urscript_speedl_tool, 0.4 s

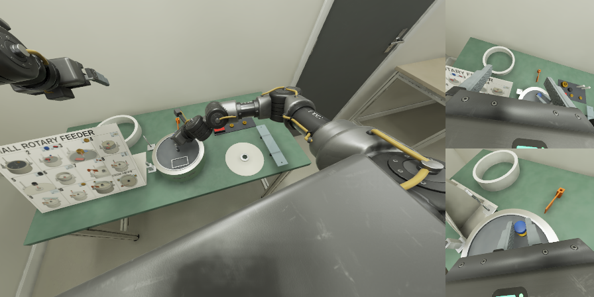R -224 543 438, -67 64 37, 48 1 88, 24. L -386 240 364, -26 67 69, 94 0 35, 110. Base. Camera 1473, 0 83 56, 100 0 0

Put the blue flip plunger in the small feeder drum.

speedl(in_tool([-0.020, -0.001, 0.011, -0.01, 0.01, -0.02]), a=5) # right
rq_move(255) # right
speedl(in_tool([0.000, 0.000, 0.000, 0.00, 0.00, 0.00]), a=5) # left
rq_move(0) # left
set_base([0.000, 0.000, 0.000])
